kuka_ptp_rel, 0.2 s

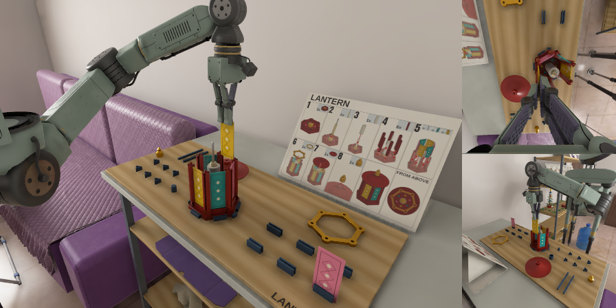R joints -32 111 66 93 64 112 24, 658 -155 260, -3 0 -100, -100 9 3, 2. Torso joints 579. Base. Camera 147 -607 480, 69 59 -43, 65 -76 0

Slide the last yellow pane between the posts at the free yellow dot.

PTP_REL {A1 -0.82, A2 -1.96, A3 1.33, A4 2.93, A5 1.36, A6 -1.95, A7 -0.75}
GRIP(0.0)
